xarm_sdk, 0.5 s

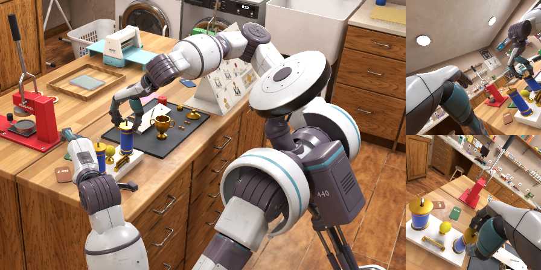R 692 77 149, 0 0 -100, 99 16 0, 40, tips 22 27 153, 34 89 155, 8 87 154. L 565 430 222, 69 -31 -66, -60 28 -75, 119, tips 21 14 152, 30 -130 154, 6 -130 154. Base. Camera -403 1302 1081, 47 -73 -51, -81 -58 8
right.set_servo_cartesian([692.1, 77.0, 148.5, -180.0, 0.3, 99.3])
right.set_gripper_position(289)
right.move_thumb(22.1, 27.4, 153.0)
right.move_index(34.1, 89.1, 154.7)
right.move_middle(8.4, 87.5, 154.3)
left.set_servo_cartesian([565.0, 430.5, 222.5, -131.1, 0.2, -114.5])
left.set_gripper_position(850)
left.move_thumb(21.3, 13.5, 151.9)
left.move_index(29.9, -129.6, 153.6)
left.move_middle(5.8, -130.1, 154.5)
base.move(0.0, 0.0, 0.0)

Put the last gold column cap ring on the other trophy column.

right.set_servo_cartesian([692.1, 77.0, 145.7, -180.0, 0.3, 99.3])
right.set_gripper_position(307)
right.move_thumb(21.6, 26.8, 152.9)
right.move_index(34.1, 90.4, 154.7)
right.move_middle(8.4, 89.0, 154.4)
